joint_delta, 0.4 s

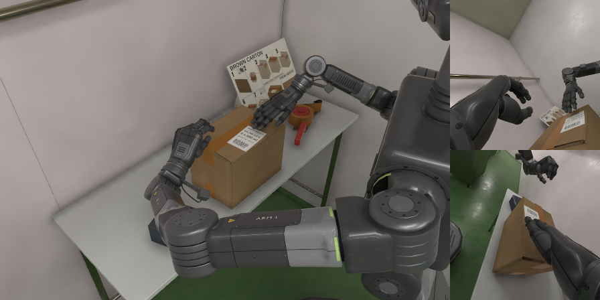R joints 4 50 8 107 84 -81 -45, 388 -338 964, 5 9 -99, 55 83 10, 30, tips 56 104 74, 26 144 97, 4 153 102, -18 144 97, -40 123 85. L joints 76 22 -108 63 39 64 44, 513 -60 1078, 3 -95 -31, 1 31 -95, 13, tips 15 -33 124, 24 -60 125, 7 -61 125, -10 -40 66, -22 -39 59. Torso joints 377. Base. Camera 78 648 1705, 36 -68 -64, -89 -46 -2

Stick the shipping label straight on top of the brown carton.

R490481480458493518435499t500500500i500499500m500499500r500500500l500500500 L500499500497500502501499t501500500i500500500m501500500r500500500l500500500
